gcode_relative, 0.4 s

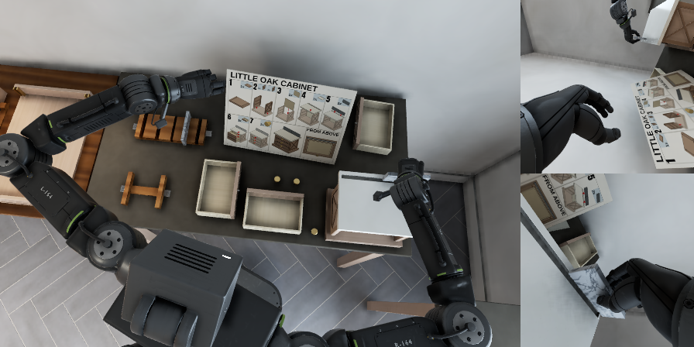R 622 -299 1142, 21 -37 -91, 91 41 5, 6, tips 13 30 105, 21 48 106, 4 48 105, -9 36 47, -18 35 43. L 523 268 1308, 70 -1 -71, -35 87 -35, 28, tips 13 -19 105, 20 -60 106, 5 -59 105, -8 -34 55, -18 -33 50. Base. Camera 130 -83 2087, 30 16 -94, 48 -87 1

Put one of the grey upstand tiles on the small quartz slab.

T1 G91 G1 X-0.4 Y0.1 Z-2.4 A0.5 B0.2 C-0.2 S0.0
T2 G91 G1 X-0.1 Y0.3 Z0.0 A0.0 B0.0 C0.0 S27.0
